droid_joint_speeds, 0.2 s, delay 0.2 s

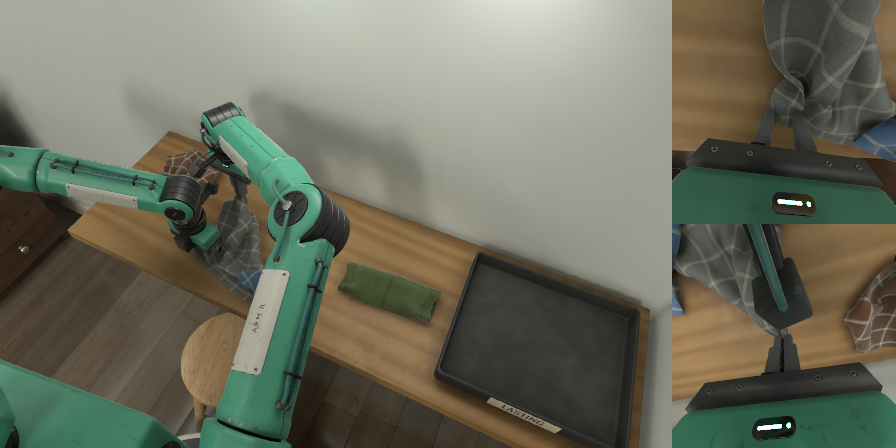R joints 105 -1 -116 58 -63 77 65, 701 47 88, 0 0 -100, 22 98 0, 3. L joints 97 28 -107 105 92 -75 61, 546 79 15, 0 -1 -100, -24 -97 1, 27. Torso joints 580. Base. Camera 85 -393 927, 57 18 -80, 31 -95 0

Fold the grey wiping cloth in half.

[0.00, 0.00, 0.00, 0.00, 0.00, 0.00, 0.00, 0.95, -0.01, 0.05, 0.01, 0.01, 0.00, 0.02, -0.04, 0.86, 0.000, 0.000, 0.000, 0.00]
